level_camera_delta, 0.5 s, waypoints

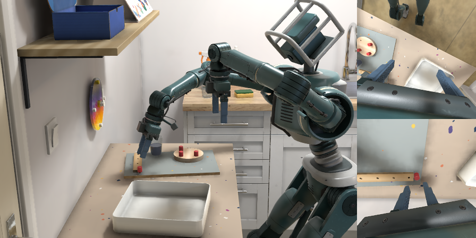R -151 675 1804, -34 93 -12, 32 -1 -95, 34. L 127 488 1655, 0 100 0, 15 0 -99, 110. Base. Camera 766, -1 29 96, 100 2 0

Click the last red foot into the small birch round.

R488518493499500502500 L500500501 B500500500
